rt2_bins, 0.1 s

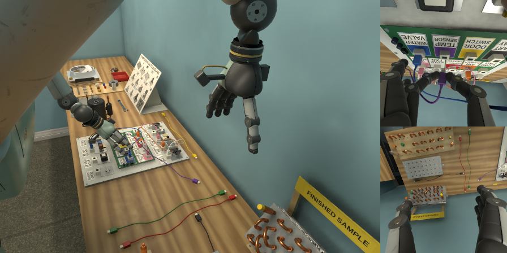R 540 -147 522, 0 0 -100, 0 100 0, 126, tips 0 -75 145, 23 74 147, 0 74 147, -23 74 147. L 375 499 87, 65 0 -76, -2 100 -2, 9, tips 0 13 143, 23 -77 145, 0 -14 147, -23 -77 146. Base. Camera 262 -539 807, 34 78 -53, 92 -38 5

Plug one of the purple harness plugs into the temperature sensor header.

0 128 128 128 128 128 128 0 128 128 128 128 128 128 128 128 128 128 128 128 127 125 136 127 135 128 255 128 128 128 128 128 128 128 128 128 128 128 128 128 128 128
